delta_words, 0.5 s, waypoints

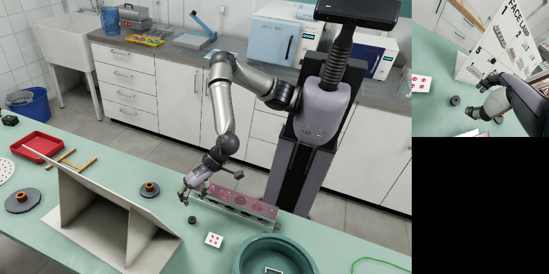R 0 671 563, -6 99 -11, -89 -10 -44, 43, tips 12 12 104, 20 67 105, 5 67 105, -8 34 53. Base. Camera 765, 3 61 79, 100 -5 0

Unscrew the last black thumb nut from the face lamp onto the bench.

R right 6 up 43 away 95 tipnear 17 cw 31 tipleft 7 open 1t500500500i500501500m500500500r500500502 B500500500
